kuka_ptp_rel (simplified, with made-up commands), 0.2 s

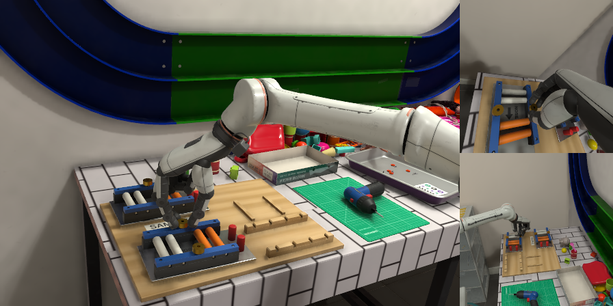R joints -18 13 79 1 67 -51, 642 267 77, -1 -1 -100, 71 70 -1, 17, tips 22 47 177, 34 84 179, 9 86 179, -14 58 94, -30 56 85. Torso joints 135. Camera -23 685 539, 73 -58 -37, -60 -80 7

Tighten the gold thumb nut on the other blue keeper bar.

GRIP(1.2)
SET_thumb({thumb_x 0.6, thumb_y 2.3, thumb_z -1.3})
SET_index({index_x -1.1, index_y -0.5, index_z -0.5})
SET_middle({middle_x 0.0, middle_y -4.7, middle_z -1.5})
SET_ring({ring_x 0.0, ring_y 0.0, ring_z -1.1})
SET_little({little_x 0.6, little_y 0.2, little_z -1.1})
